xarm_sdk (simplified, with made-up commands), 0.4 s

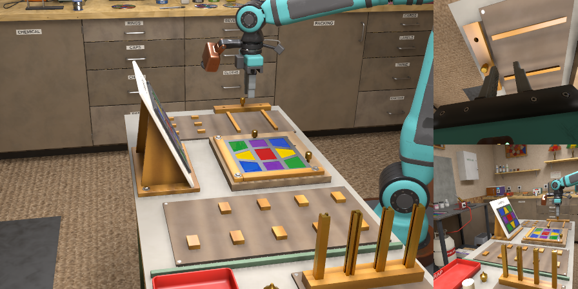R 417 -327 63, 0 1 -100, 28 96 1, 29. Camera 1216 969 571, -43 -80 -41, -89 46 1
arm.set_servo_cartesian([417.1, -326.8, 62.8, 179.4, 0.0, 163.8])
arm.set_gripper_position(222)

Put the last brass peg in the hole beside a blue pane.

arm.set_servo_cartesian([409.8, -377.9, 51.3, 180.0, 0.0, 163.9])
